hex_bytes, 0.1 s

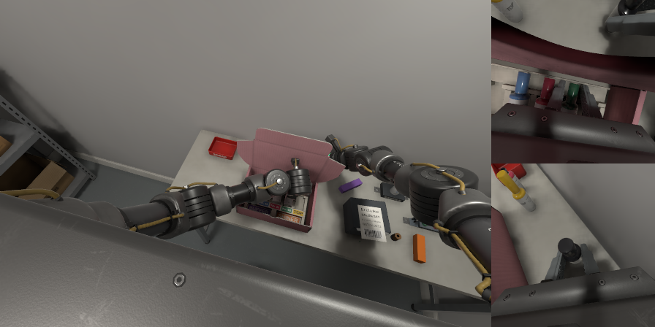R 265 763 494, -52 74 42, 63 0 78, 29. L 176 768 375, 11 93 36, 96 0 -28, 30. Base. Head 15 58. Camera 794, 0 84 54, 100 0 0

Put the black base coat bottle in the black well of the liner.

8238027D3800800800FF98058007C5800800800BB0800800800800800
